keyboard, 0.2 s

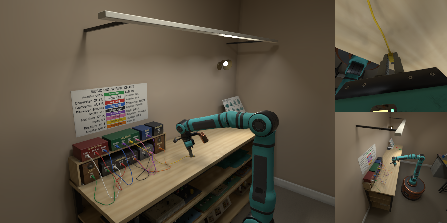R 159 670 1409, 25 97 2, -11 1 99, 14. Camera 733, 0 24 97, 100 1 0

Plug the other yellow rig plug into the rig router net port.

> a25 r19 w18 k1 q16 j3 x14
